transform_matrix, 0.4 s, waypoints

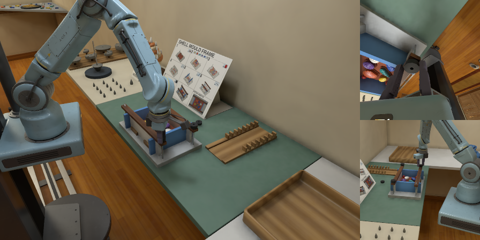R 447 -282 122, 0 2 -100, -51 -86 -2, 35. Base. Camera 265 -962 657, 29 78 -55, 94 -35 0
matrix: 0.860 -0.511 0.000 0.447 -0.511 -0.860 0.018 -0.282 -0.009 -0.015 -1.000 0.122; gripper: 0.035
base: 0.000 0.000 0.000

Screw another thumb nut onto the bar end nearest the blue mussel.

matrix: 0.929 0.370 0.001 0.462 0.370 -0.929 0.010 -0.284 0.005 -0.009 -1.000 0.124
